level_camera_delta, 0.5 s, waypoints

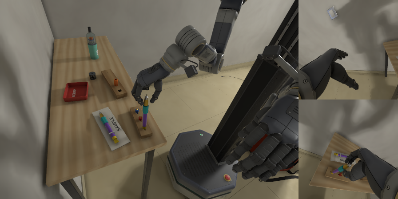R 16 365 409, -3 100 -1, -98 -3 -19, 24, tips 15 27 124, 24 66 125, 7 66 125, -10 41 65, -22 39 58. L 213 280 182, -35 94 -2, 61 24 75, 96, tips 15 12 123, 21 -106 124, 4 -106 125, -13 -107 122, -28 -104 102. Base. Camera 1323, 5 66 75, 100 -7 0

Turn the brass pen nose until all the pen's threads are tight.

R498500501500379501501t500500500i500499500m500500500r500500500l500500501 L500500500500500500500 B500500500
